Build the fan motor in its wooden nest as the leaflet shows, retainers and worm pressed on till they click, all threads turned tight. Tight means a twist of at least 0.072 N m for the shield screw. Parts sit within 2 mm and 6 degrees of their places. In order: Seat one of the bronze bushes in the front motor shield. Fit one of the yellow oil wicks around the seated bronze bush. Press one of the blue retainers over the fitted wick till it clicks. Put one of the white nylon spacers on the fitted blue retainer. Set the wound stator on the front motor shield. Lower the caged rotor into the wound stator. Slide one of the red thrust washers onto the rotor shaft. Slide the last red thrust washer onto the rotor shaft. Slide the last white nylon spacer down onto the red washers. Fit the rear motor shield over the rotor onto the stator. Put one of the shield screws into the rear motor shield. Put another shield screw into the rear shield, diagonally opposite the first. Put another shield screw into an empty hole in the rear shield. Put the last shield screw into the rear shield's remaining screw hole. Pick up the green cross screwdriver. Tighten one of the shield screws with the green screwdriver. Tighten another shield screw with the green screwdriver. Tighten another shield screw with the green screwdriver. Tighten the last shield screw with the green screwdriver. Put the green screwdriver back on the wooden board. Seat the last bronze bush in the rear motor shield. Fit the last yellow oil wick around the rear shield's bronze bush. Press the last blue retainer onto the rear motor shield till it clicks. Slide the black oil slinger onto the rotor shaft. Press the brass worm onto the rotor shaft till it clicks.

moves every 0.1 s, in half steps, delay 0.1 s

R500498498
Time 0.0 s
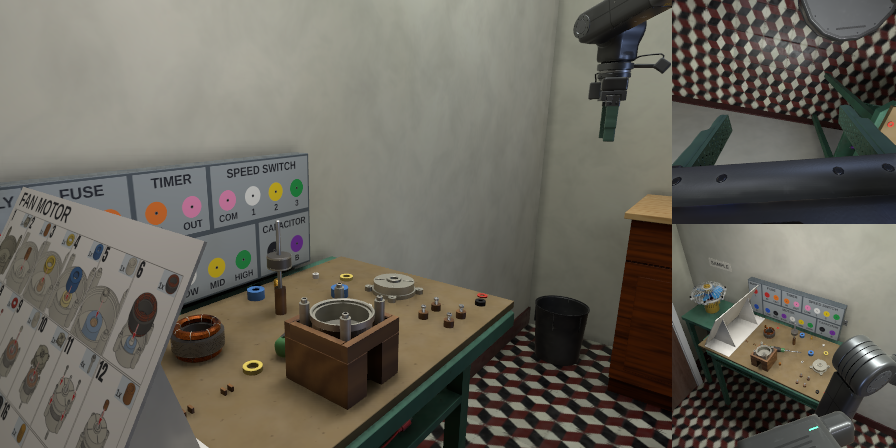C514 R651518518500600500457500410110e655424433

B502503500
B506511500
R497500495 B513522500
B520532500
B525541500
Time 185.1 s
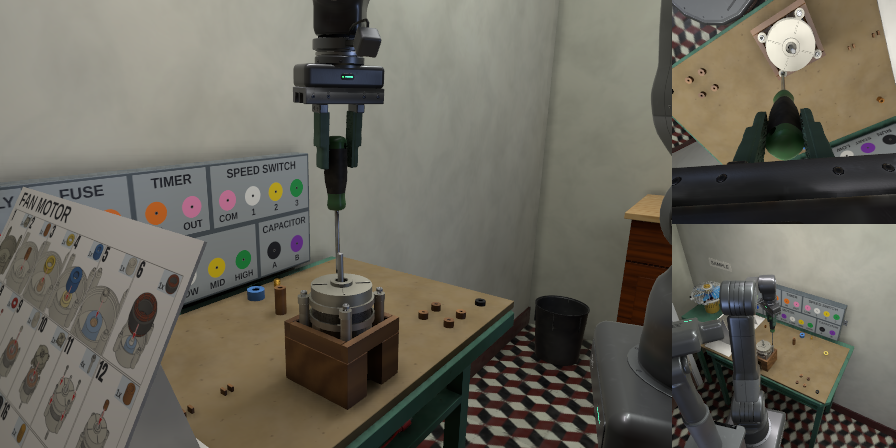C514 R499519411497600506405499468033e578424374

R500506500500620502500
R502506500500620502500
R502506500500620502500
R502506500500620502500
R500504500500612500500
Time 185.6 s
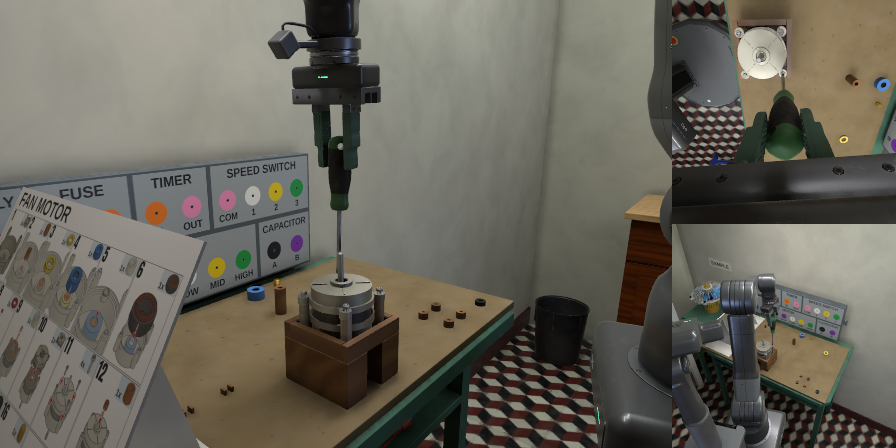C514 R499519411503600505427499569033e575424374

R500498500500568500500
R502490500502512500500
R502488500502450502500
R502492500500406502500
R502498500500388500500
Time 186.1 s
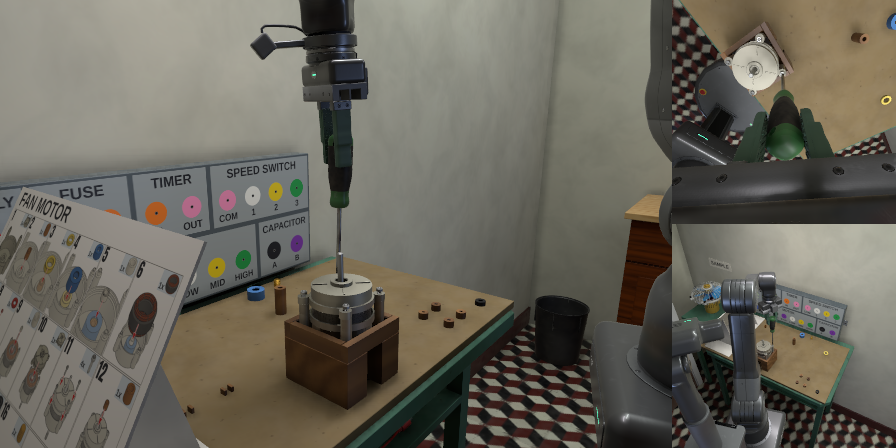C514 R499518411505600504455498589033e575424375

R502500500500386500500
R502500498500384500500
R502498498500384500500
R500498500500384498500
R500498500500384498500
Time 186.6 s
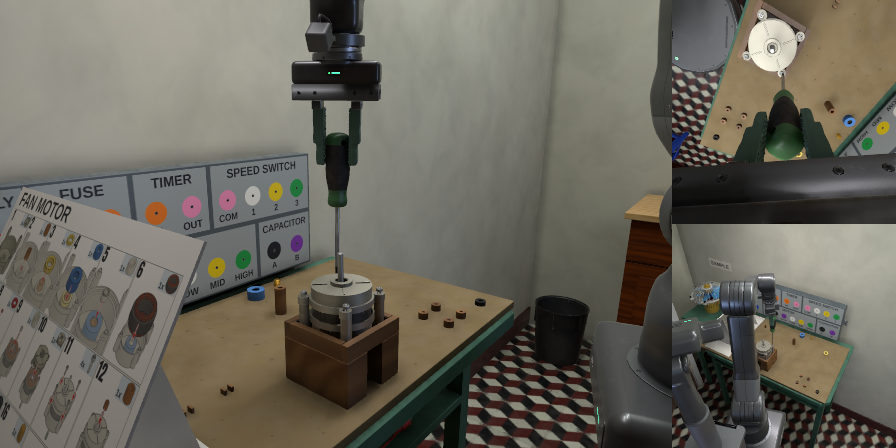C514 R499518411499600506400498505033e578424374

R502498500500382500500
R502498498500382500500
R502500498500384500500
R500500498500384500500
R502498500500384500500
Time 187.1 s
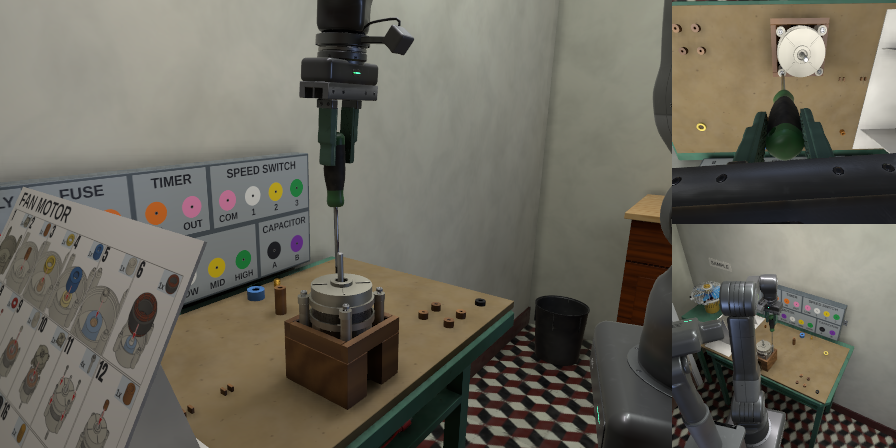C514 R499518410494600502449499414033e580423374

R502498500500384498500
R502498500500382498500
R502498498500382500500
R502498498500384500500
R502500500500384500500
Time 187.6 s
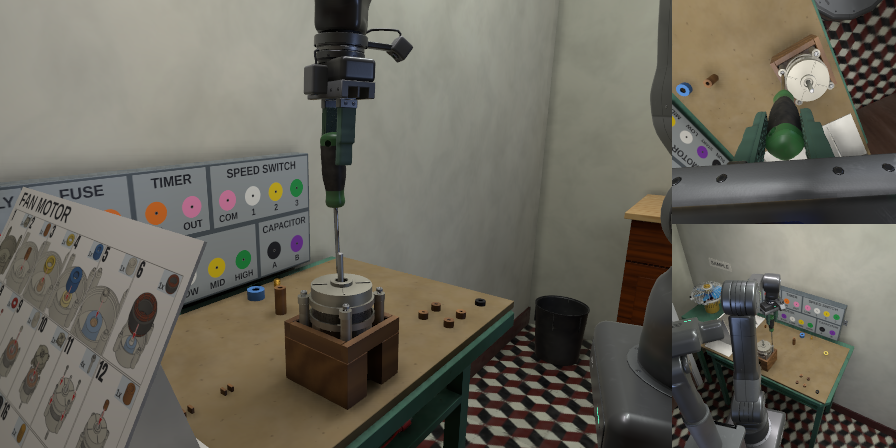C514 R499518410496600496551499414033e578424375

R502500500500384500500
R502498500500384500500
R502498498500382500500
R502500498500390500500
R502506500500432500500
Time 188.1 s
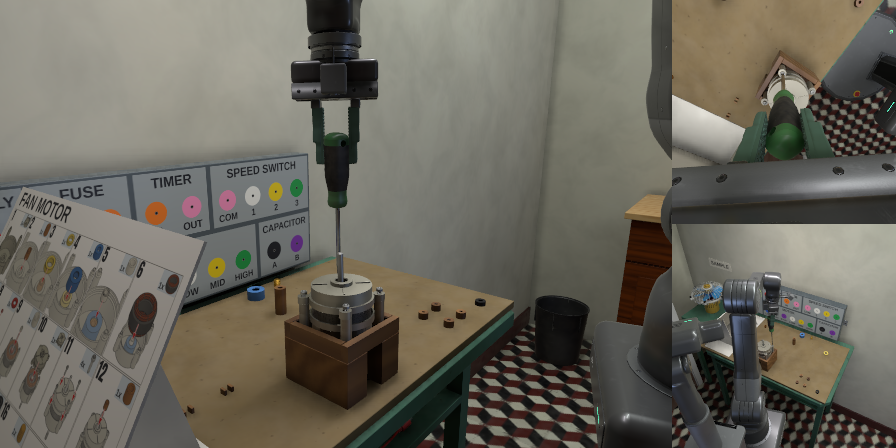C514 R499518410502600494600498505033e575425376

R502512500500474500500
R504510499
R504506501500500500500
hold
hold
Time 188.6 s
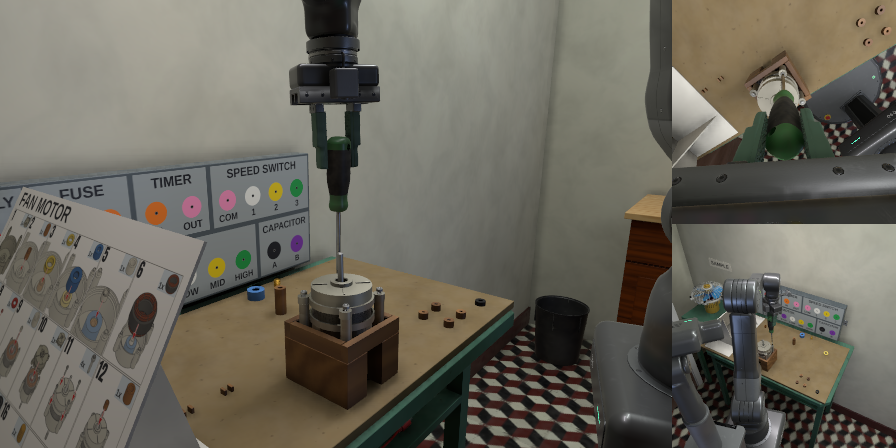C514 R499519410503600495594499535033e574425376

R502506498500550500500
R500506498500598500500
R500506500500618500500
R500506500500620500500
R502506500500620500500
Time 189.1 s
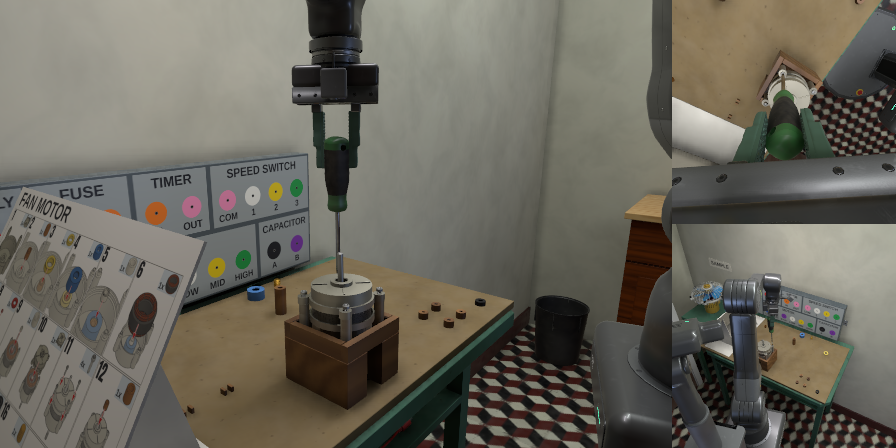C514 R499519410500600494598499480033e575424376

R502506500500620500500
R500506500500620500500
R500506498500620500500
R500506498500620500500
R502506500500620500500
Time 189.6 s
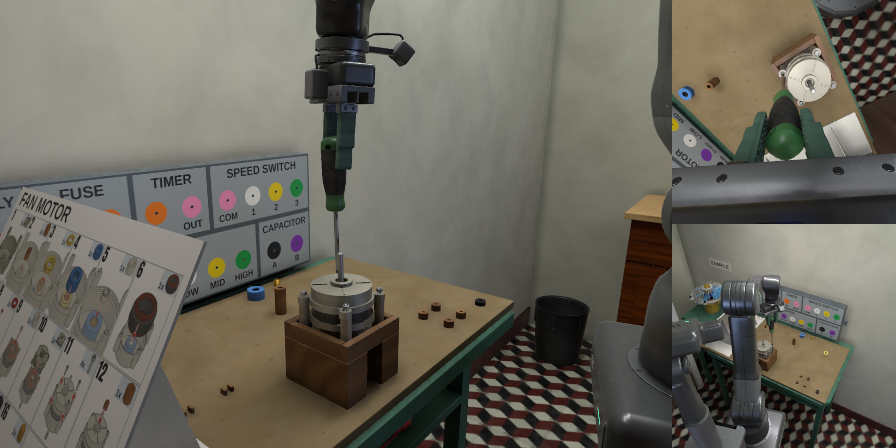C514 R499519410495600498528499404033e578424375

R502506500498620502500
R502506500498620502500
R500506500500620500500
R500506500500620500500
R500506500500622502500
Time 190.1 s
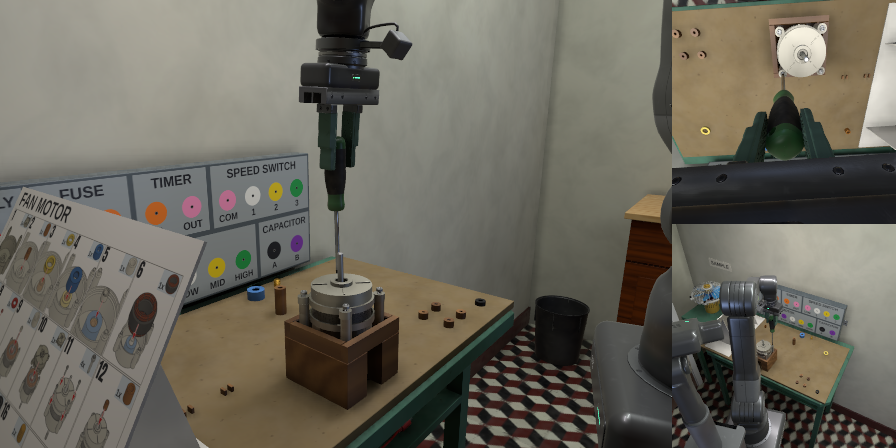C514 R499519411495600504428499430033e579423374

R502506500500622502500
R500506500500620502500
R500506500500620502500
R502506500500620502500
R502506500500620502500
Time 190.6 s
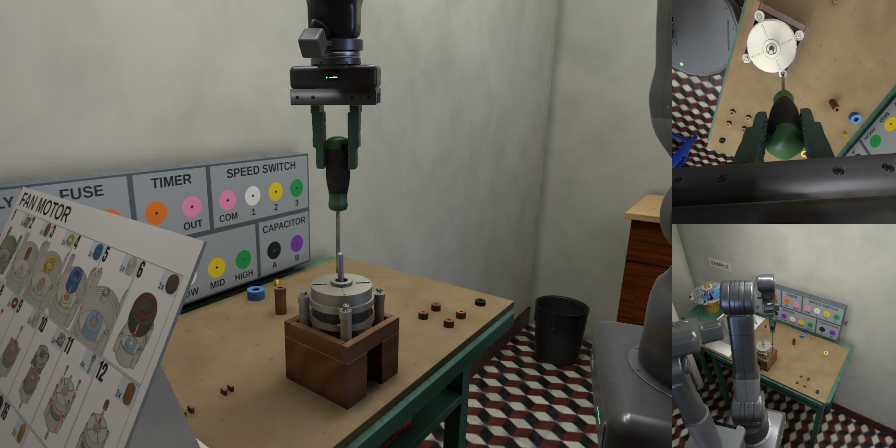C514 R499519411501600506405499532033e576424374

R502506500500620502500
R500506500500612502500
R500498500502566500500
R500490500502512500500
R502490500500452502500
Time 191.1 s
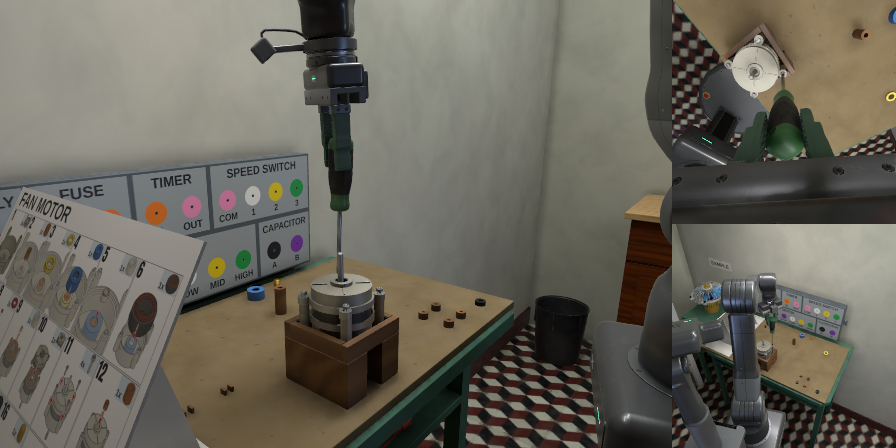C514 R499519411506600503469499595033e574425375

R502492500500408502500
R502496500500388500500
R502498500500384500500
R502500498500384500500
R502500498500384500500
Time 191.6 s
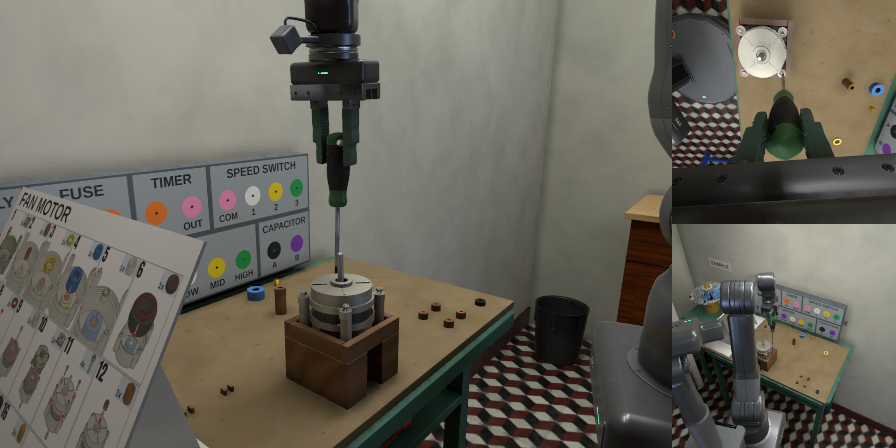C514 R499518411501600506411499546033e577424374

R502498500500382500500
R502498500500382498500
R502498500500384498500
R500500498500384500500
R500500498500384500500
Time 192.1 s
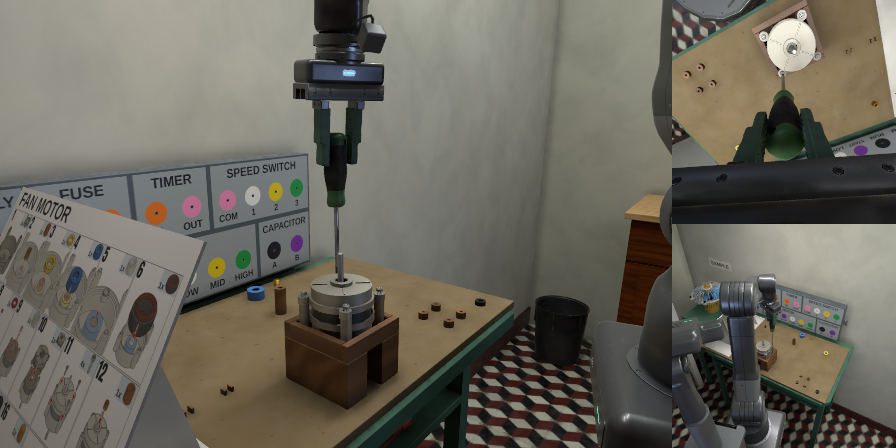C514 R499518411496600504417499444033e579423374

R502498498500384500500
R502498500500382500500
R502498500500382500500
R502498500500384500500
R502498498500384500500
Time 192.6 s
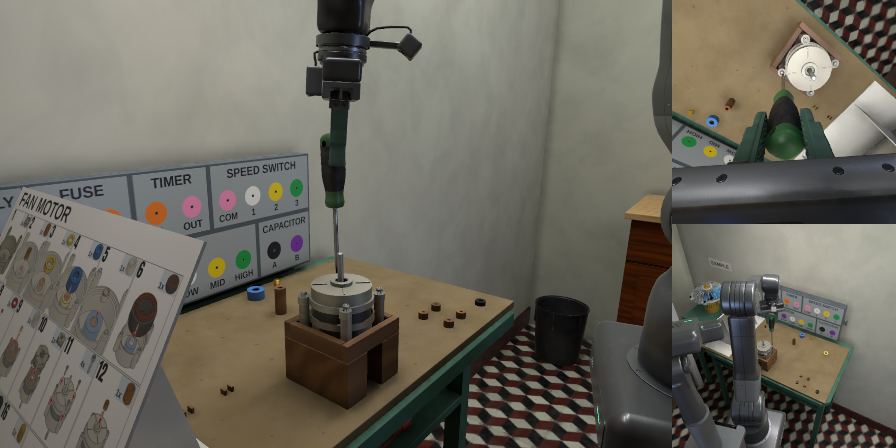C514 R499518410494600498511499401033e579423375

R502500498500384500500
R502500500500384500500
R502498500500382500500
R502498500500382500500
R502498498500384500500
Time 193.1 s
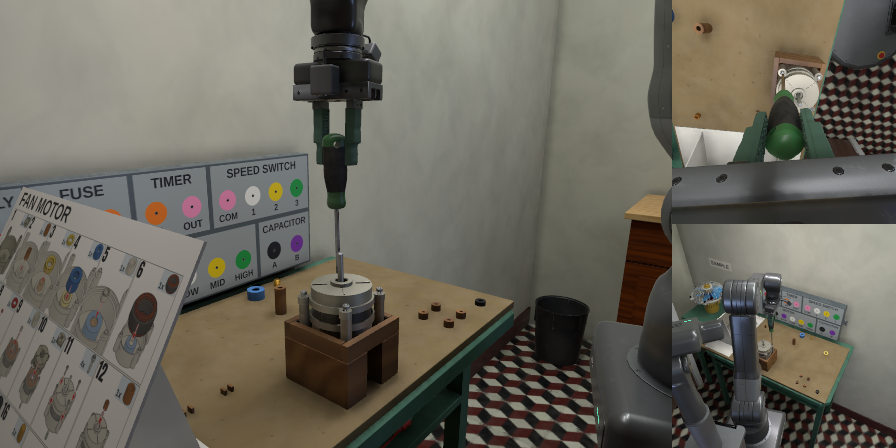C514 R499518410499600494593498462033e576424376

R502500498500392500500
R502506500500430500500
R502514500
hold
R504506499
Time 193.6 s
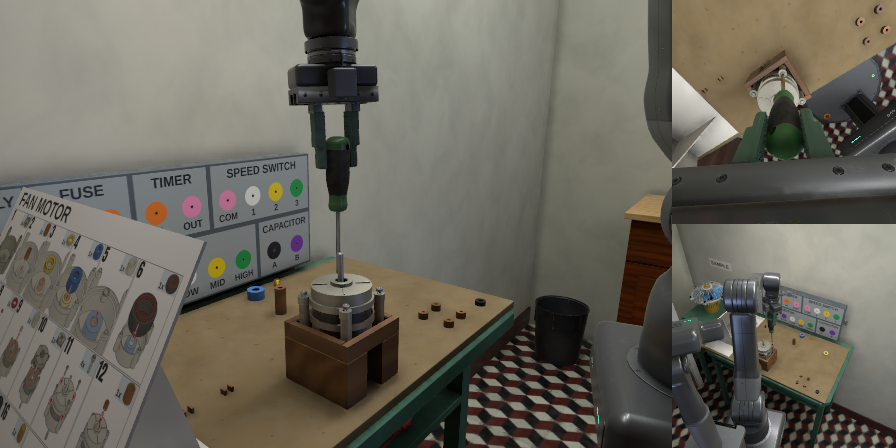C514 R499519410504600495594498535033e574425376

R502506498500500500500
hold
R502506500500508500500
R502506500500550500500
R502506500500594500500
